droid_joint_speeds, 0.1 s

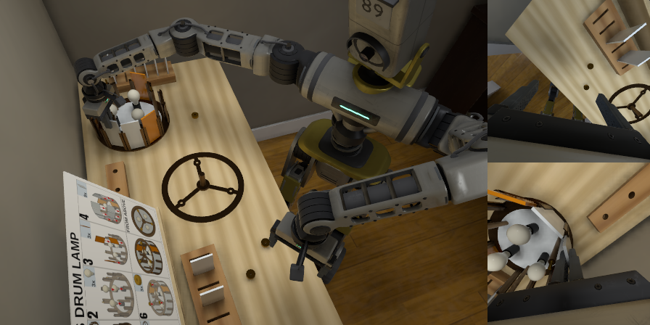R joints 85 82 -96 52 -84 81 37, 351 -672 135, 0 0 -100, 92 39 0, 5. L joints 132 8 -135 93 -43 61 -126, 441 49 246, 0 0 -100, 0 -100 0, 110. Torso joints 461. Base. Camera 741 76 969, -50 -30 -81, -55 83 4

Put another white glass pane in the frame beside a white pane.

[-0.07, -0.03, -0.10, -0.03, 0.10, -0.13, -0.02, 1.00, -0.01, 0.00, 0.00, 0.00, 0.00, -0.01, 0.00, 0.00, 0.004, 0.000, 0.000, 0.00]
